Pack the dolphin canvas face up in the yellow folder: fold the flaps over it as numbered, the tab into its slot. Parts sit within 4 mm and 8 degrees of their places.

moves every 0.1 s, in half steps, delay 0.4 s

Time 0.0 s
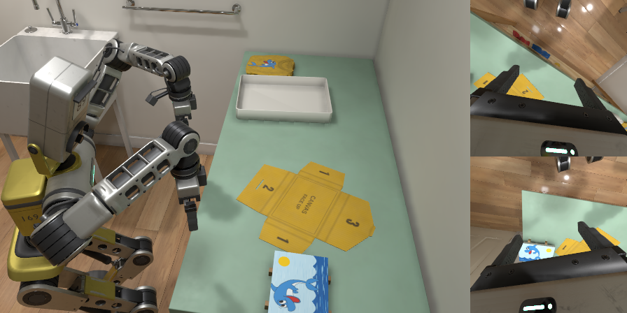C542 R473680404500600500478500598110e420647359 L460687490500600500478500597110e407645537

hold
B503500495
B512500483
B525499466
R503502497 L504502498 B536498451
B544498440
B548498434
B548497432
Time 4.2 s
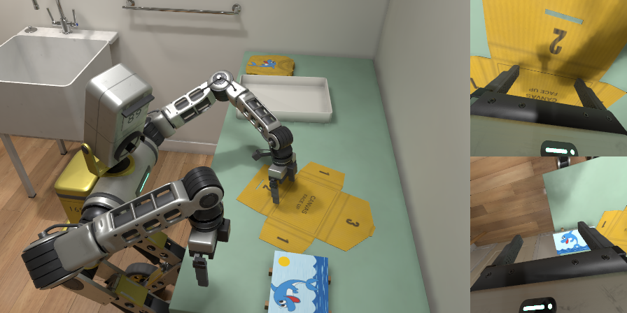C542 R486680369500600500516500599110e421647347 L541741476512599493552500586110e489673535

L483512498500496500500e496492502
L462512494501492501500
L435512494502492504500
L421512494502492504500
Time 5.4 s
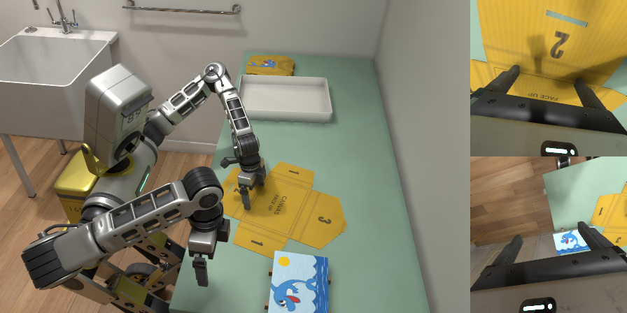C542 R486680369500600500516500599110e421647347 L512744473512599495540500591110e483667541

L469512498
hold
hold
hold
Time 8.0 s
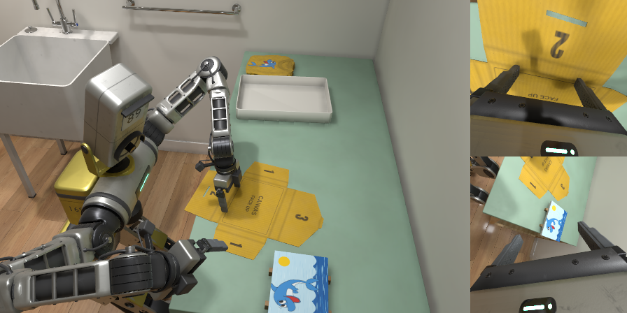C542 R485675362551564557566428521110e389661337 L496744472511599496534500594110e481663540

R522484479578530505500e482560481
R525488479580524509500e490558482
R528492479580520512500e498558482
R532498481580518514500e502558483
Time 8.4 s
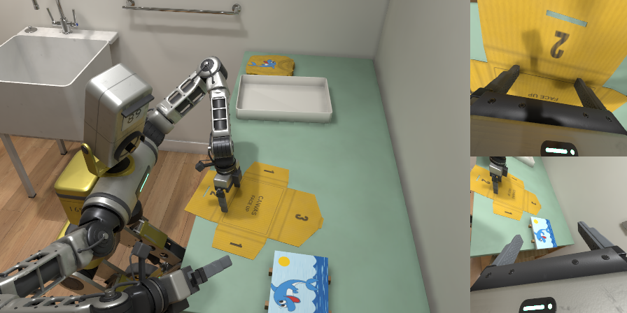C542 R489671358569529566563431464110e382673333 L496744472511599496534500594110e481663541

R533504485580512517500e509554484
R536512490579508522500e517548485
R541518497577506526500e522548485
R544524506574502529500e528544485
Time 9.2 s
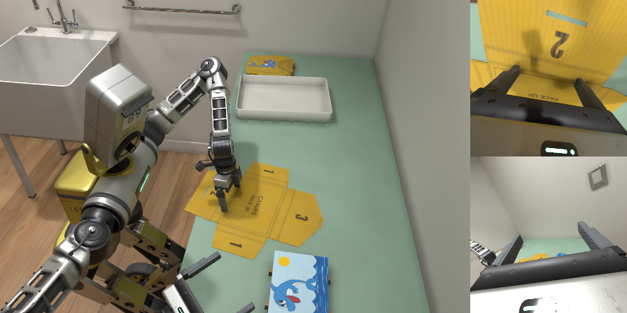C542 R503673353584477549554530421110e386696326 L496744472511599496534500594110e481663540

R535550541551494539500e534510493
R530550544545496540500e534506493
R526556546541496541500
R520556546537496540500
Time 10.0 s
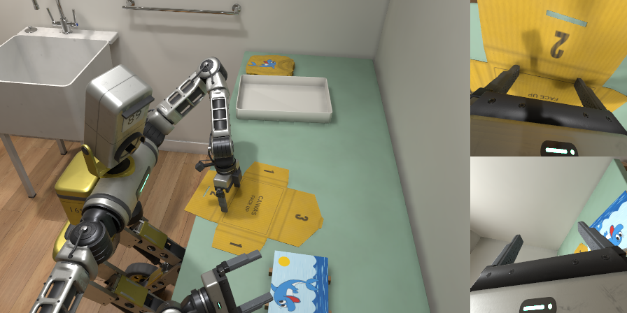C542 R518693368592494539517596477110e400702323 L496744472511599496534500594110e481664541

R497548533517502532500e520494499
R495544526512502528500e516500501
R494538521509502525500e511480500 Le503504497
R492532517508502521500e507478501
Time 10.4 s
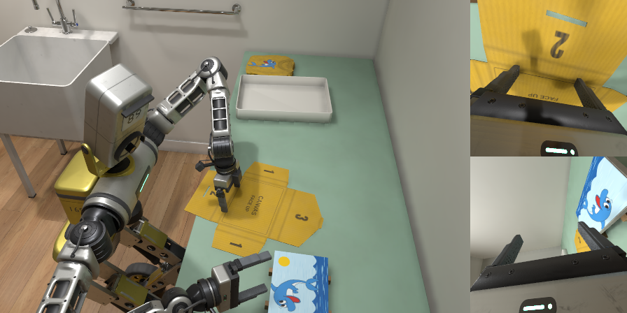C542 R519704377591511541490599495110e405700322 L496744472511599496534500594110e481663540

R491530516508502521500e506476503
R489532514506502522500
R492524509503502517500
R496512504503502508500
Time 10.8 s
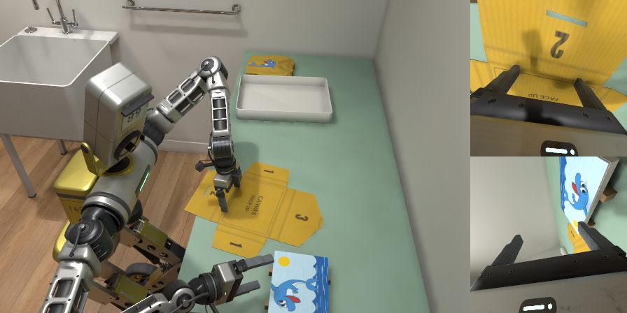C542 R518711381588523541474597502110e407699322 L496744472511599496534500594110e481663540

R500506503
hold
hold
R503504500
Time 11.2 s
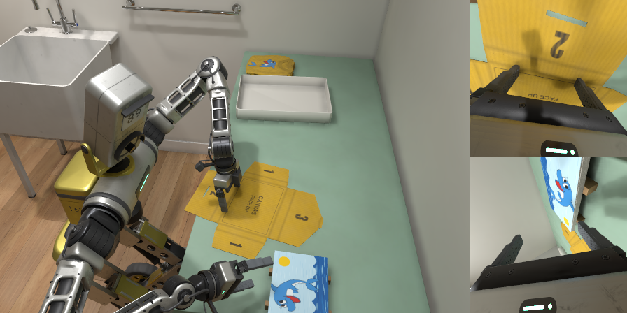C542 R516716383586531541463593507110e408697322 L496744472511599496534500594110e481663540

R517526505499500499500 L496506502
R532548513497500494500 L496502502
R537554519497500492500 L499494501
R535542522498498490500 L499480501
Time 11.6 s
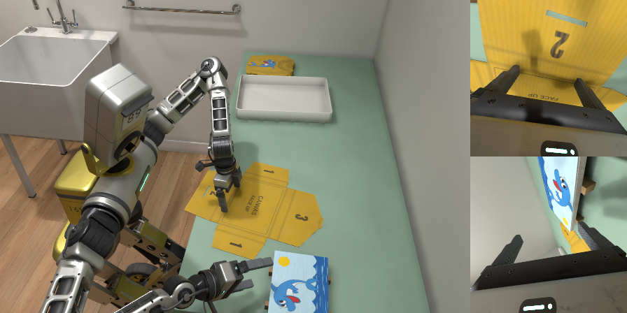C542 R517717384586531541463593507110e409696322 L496744472511599496534500594110e481663540

R536524520500500489500 L500472500
R537512516500500492500
R536506509500500494500 L500496500
R531500502
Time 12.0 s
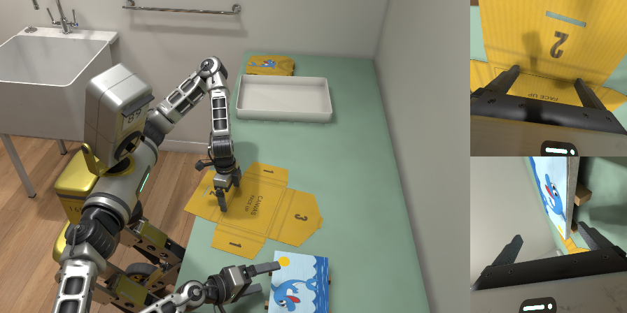C542 R524727387587527541468595505110e419698323 L496742472510599497535500594110e480663541

R524500498
R513500498
hold
hold
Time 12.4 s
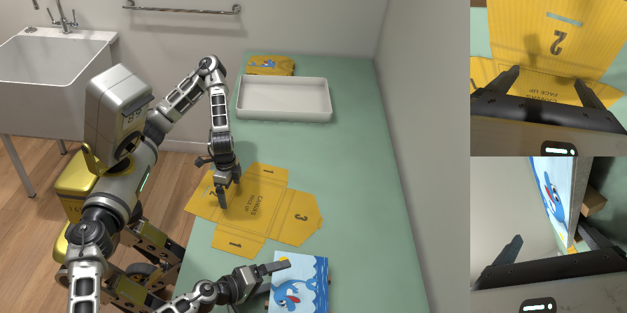C542 R532728389588523540473596505110e427701324 L496740472510599497534500594110e480662541

R500500500499500499460 L513486512499486501500
R500500500499500499460 L531474529499474504500
R500500500500500500460 L551476548500470506500
R500500500500500500460 L566482562502470504500e481510532
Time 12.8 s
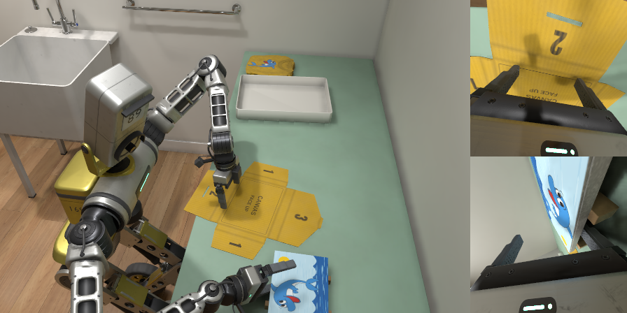C542 R533728389588523540473596505110e428700324 L496740472510599496534500594110e480662541

R500498500500500500460 L573486568502470504500e485516530
R500492500500500500479 L576486568500470503500e495532531
R499482499 L576490571500470506500
R499472501 L576492571500470506500
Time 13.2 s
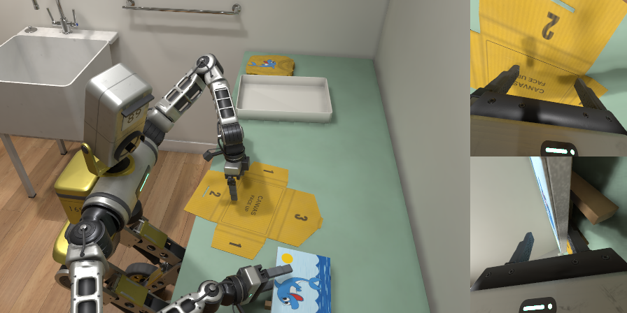C542 R533728389589523540473596504033e428701324 L506735481507600498514501599110e476664548

R518470519500502500500 L574494570502470504500e507524507
R538472544500504500500 L571498567500470503500e513528504
R543476571500506500500 L555514552500470503500
R532478588500506500500 L534526531500472503500
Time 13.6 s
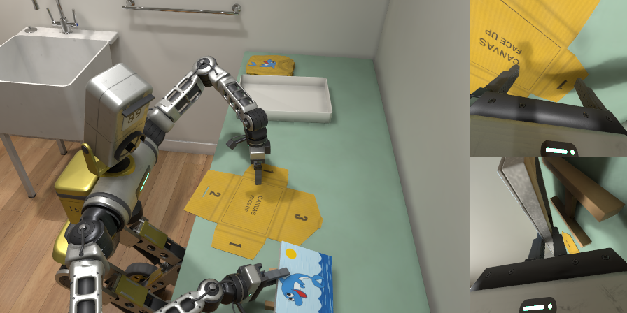C542 R533725389589523540473596504016e428698324 L522733496503600499491501600110e476670553

R509486599500504500500 L516522512501482501500
R488490604500504500500 L506508503
R472494603500504497500e570494552
R465498602500504497500e568498556
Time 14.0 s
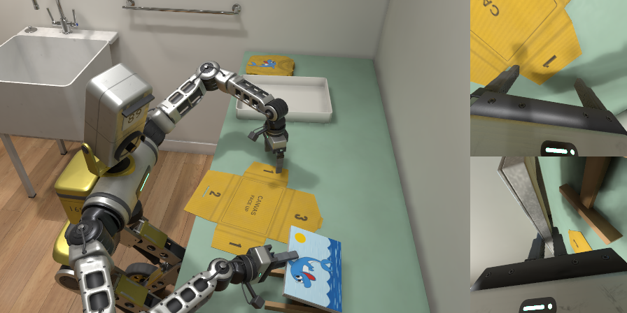C542 R541720403590524537472596505016e443694330 L534735508500600499469501595110e478675553

R459500599500504500500e567498563 L500500500
R455500598500504500500e567496574
R451498594499504499500
R443500590500506500500
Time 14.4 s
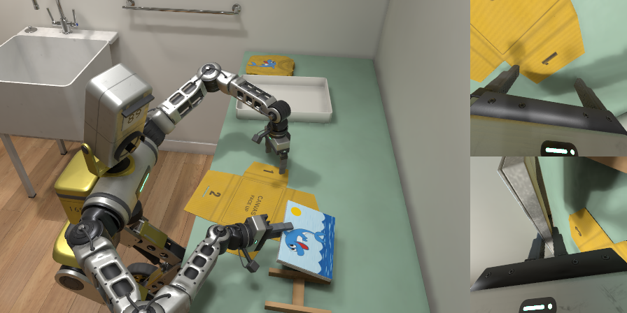C542 R537718425591523534473596506016e459694341 L535736508500600500467500594110e479675553

R435500584
R429502579501504499500
R427510574501506499500e540506609
R430520574499506499500
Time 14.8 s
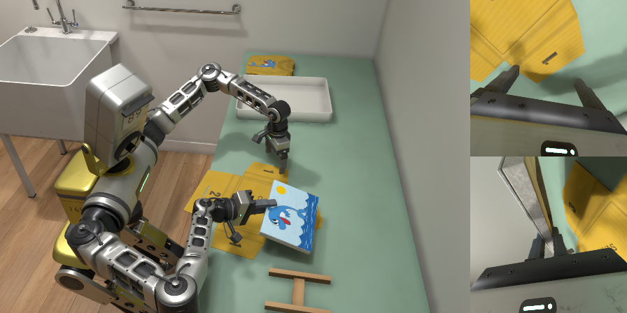C542 R526718446592524530473596507016e473693358 L535736508500600500467500594110e479675553

R446546567499504499500
R463568554500504500500
R478560535500504500500 L500500500
R489538517500504500500
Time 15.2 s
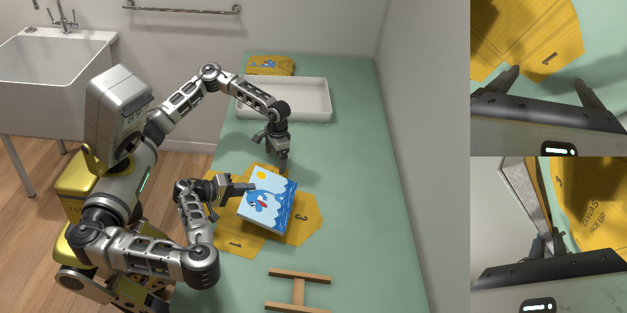C542 R510721463594523526474596508016e482695381 L535736508500600500467500594110e479675553

R497518506
hold
hold
hold
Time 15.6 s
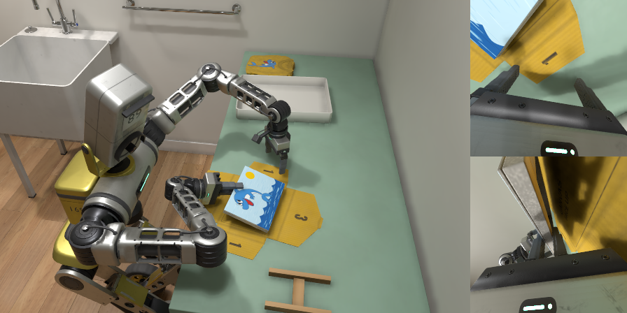C542 R505732471594523523474596509016e484704395 L535736508500600500467500594110e479675553

R501506499505502513524
R503514500509502525500e499508483
R503518500511500529500
R499516501509500528500
R493510502505500518500
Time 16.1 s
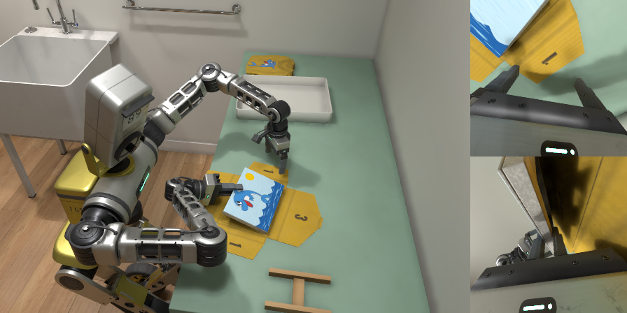C542 R505733472594524523473596510017e484705395 L535736508500600500467500594110e479675553

R489504503
R480500506
R475500509
R471498511
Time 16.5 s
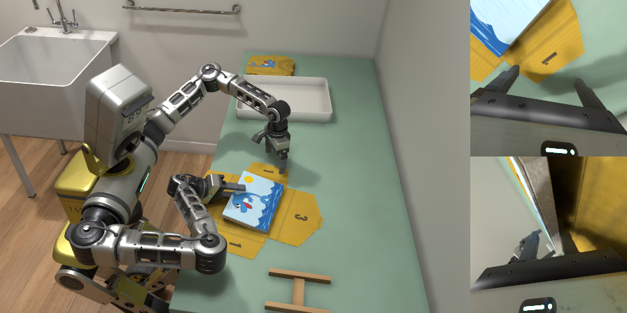C542 R505737472588542525454587517040e484708391 L535736508500600500467500594110e479675553

R471494508500502503500
R469490490502508513500
R469486468502514524500e500502497
R473484453502518530500e502484483
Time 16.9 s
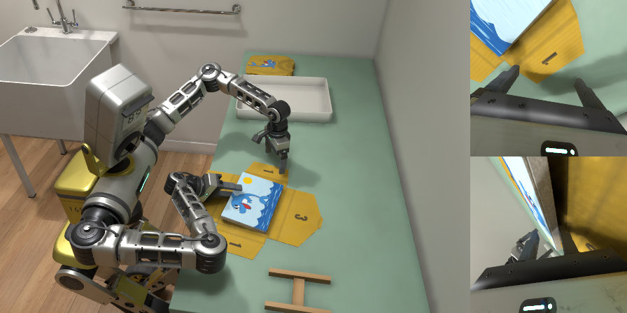C542 R501737473587542525453587517040e484708395 L535736508500600500467500594110e479675553

R476484444502518530500e503464470
R483488440502518530500e500454462
R488490437502520532500e498454449 Le501500499
R495494435502520532500e492454438
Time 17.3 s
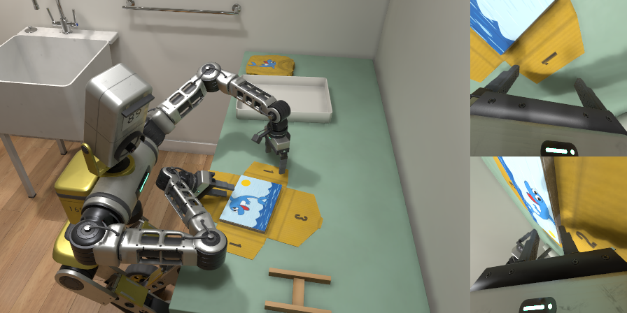C542 R494734470583552520444580522040e484708395 L535736508500600500467500594110e479675553

R499498434501518531500e486454430
R501498435501518531500e481456430
R504498435502518530500e474456426
R505500433502518530500e467454427
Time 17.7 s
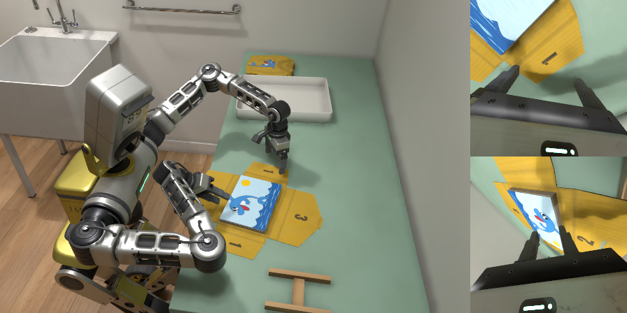C542 R490732456571570510431565532040e483698384 L535736508500600500467500594110e479675553

R505500433502520532500e467474430
R505502436502520532500e471500437
R505504436501518531500
R506508435502518530500
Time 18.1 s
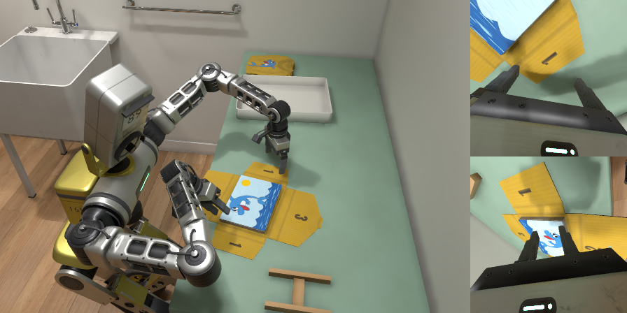C542 R491731442554584503423548543040e477688368 L535736508500600500467500594110e479675553

R505514436502518530500
R504526443501518531500
R503536453501518531500
R500540467501518531500
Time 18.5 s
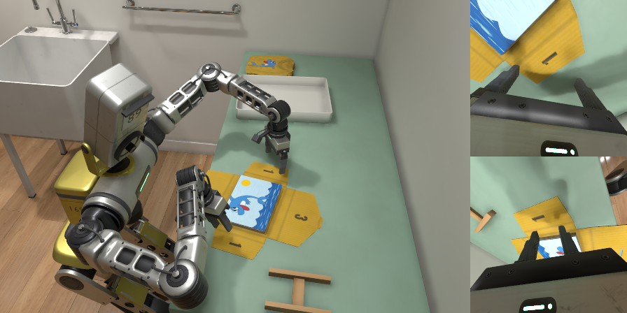C542 R491732428533594499421528555040e471690355 L535736508500600500467500594110e479675553

R499536480501518528500
R500522494501512517500
R500508500
hold
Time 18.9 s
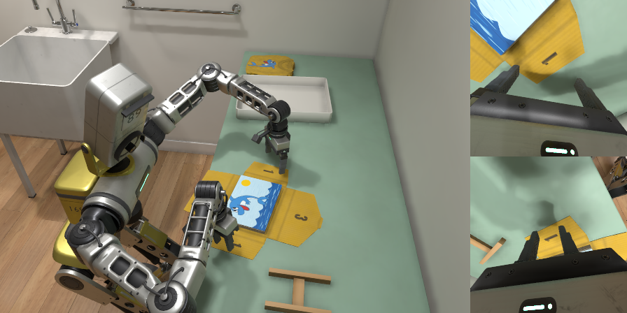C542 R492738416510600498426508566040e467696349 L535736508500600500467500594110e479675553

hold
R501484501501488499460 L500492500500484500500
R504472507501476499500 L499484499500468500500
R512472525500470500500 L496480493500462500500
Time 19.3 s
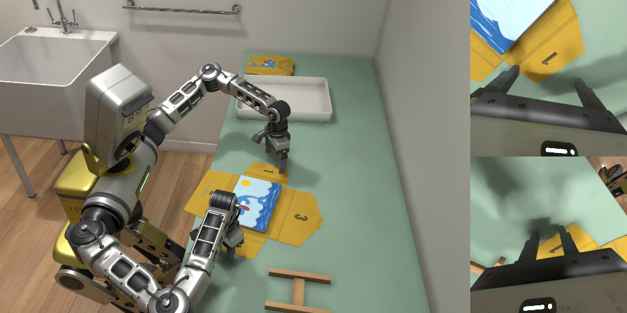C542 R492742415499600498430500571040e467698349 L535736508500600500467500594110e479675553

R521482542500470500500 L490482488500462500500
R527490550501472501500 L487490482500464500500
R526494552503472500500 L482500478500464500500
R526500552501472499500 L481508477499464501500
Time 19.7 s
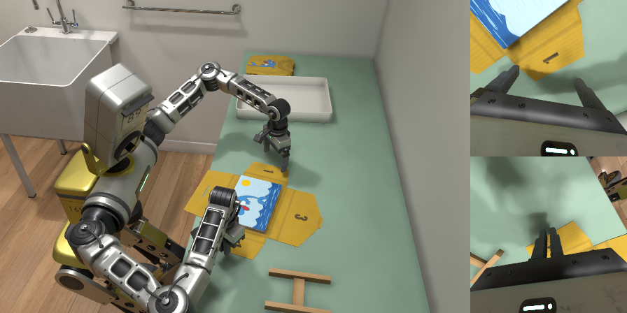C542 R493738417499600499420500560000e469696351 L535733507501600500450500586110e478673553

R526504552501474499500 L481508477499462501500e503506500
R524514547500482500500 L482508478500462500500
R521526539500490500500e515502536 L482510478500462500500
R512532525e508506518 L482512478500464500500
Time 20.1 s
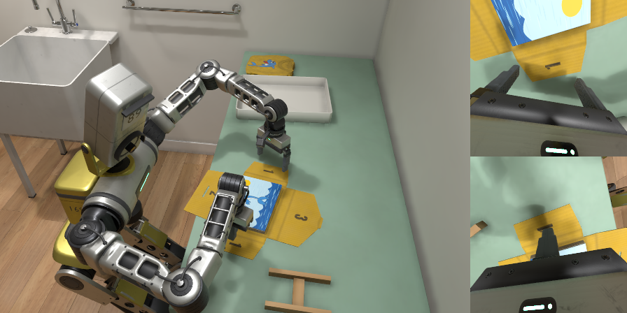C542 R499736428499600500409500542000e475696362 L531733503500600500428500569110e478672552

R505530510e503512506 L484514479500466500500
R501520501e500514497 L485516481500474500500
L487522485500484500500
L491526489
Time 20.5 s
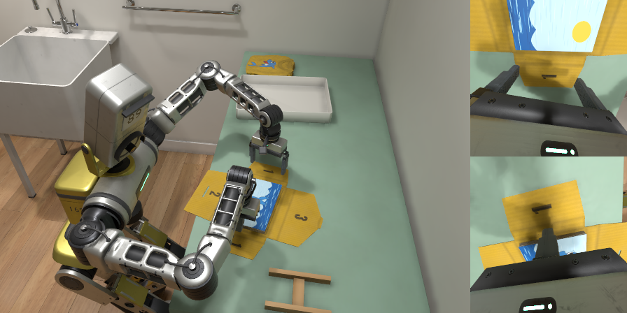C542 R503741436499600500406499533000e479696370 L527735498500600500411500546110e479672551

L496528493500498500500
L499524499
L499520499
R500500506 L497512494
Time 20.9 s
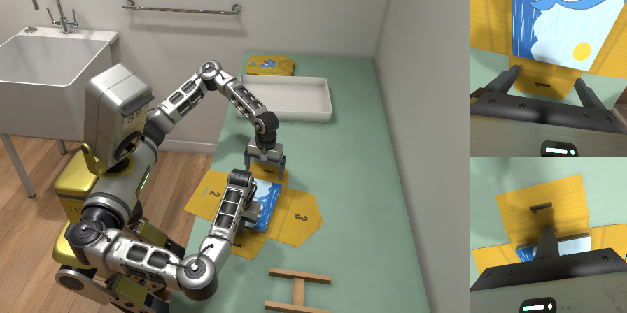C542 R503743437499600500406499533000e479698370 L524739495500600500406500534110e480672550

R503500511 L497504489
R503500511 L497498489
R503500508 L497498492
hold
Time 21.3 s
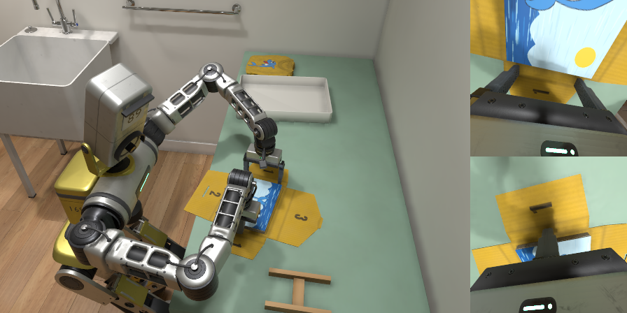C542 R503743437499600500406499533000e479698370 L524744494500600500406500534110e481673550

hold
R502496504 L498496496
R502494504 L498494496
L503494494
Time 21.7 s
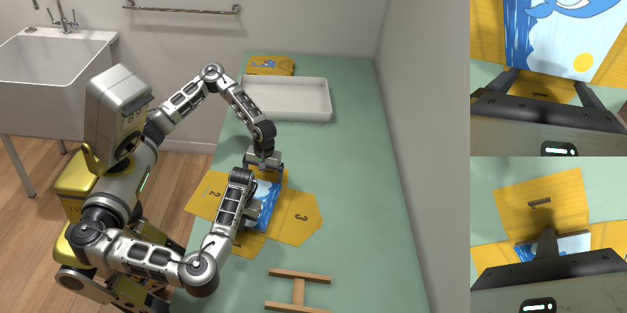C542 R504743438499600499406499534000e480698372 L523744493500600501406500534110e481673549

R504498504 L505496494499502501500
R504498504503502500500 L507498496
R504500504 L505500494497502500500
R502502504 L504502496
R502504504501500499500 L501504496
